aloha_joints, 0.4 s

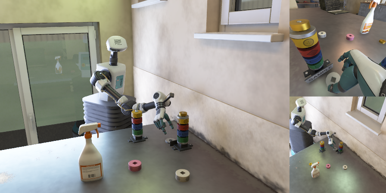R joints 60 -6 63 -42 -81 97, 734 -284 79, 56 2 -83, 5 -100 1, 53, tips 14 0 124, 15 93 126, 6 43 74, -10 40 66, -21 39 59. Torso joints 200. Base. Camera 1416 -1449 665, -57 78 -27, 81 58 -3
[1.041, -0.099, 1.102, -0.736, -1.409, 1.690, 0.55, 0.014, 0.000, 0.124, 0.015, 0.093, 0.126, 0.006, 0.043, 0.074, -0.010, 0.040, 0.066, -0.021, 0.039, 0.059, 0.200, 0.000, 0.000, 0.000]

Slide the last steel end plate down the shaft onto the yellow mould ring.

[1.040, -0.111, 1.008, -0.786, -1.356, 1.805, 0.55, 0.015, 0.000, 0.124, 0.015, 0.093, 0.125, 0.006, 0.043, 0.074, -0.010, 0.041, 0.065, -0.021, 0.039, 0.059, 0.200, 0.000, 0.000, 0.000]
